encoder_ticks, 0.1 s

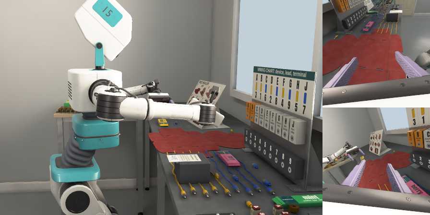R joints 80 102 -87 100 -5 64 -64, 421 -353 222, 46 88 -14, 73 -47 -50, 64. L joints 47 60 -41 96 -53 72 -62, 467 164 124, 4 -89 -46, -100 -7 5, 113. Torso joints 312. Base. Camera -187 -1462 444, 35 92 -16, 94 -35 1
2960,3210,1057,3186,1995,2774,1322,64,2587,2730,1585,3145,1443,2865,1340,113,312,0,0,2048

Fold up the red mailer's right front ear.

2981,3122,1103,3084,1882,2924,1201,53,2679,2669,1555,3113,1358,2987,1248,113,312,0,0,2048
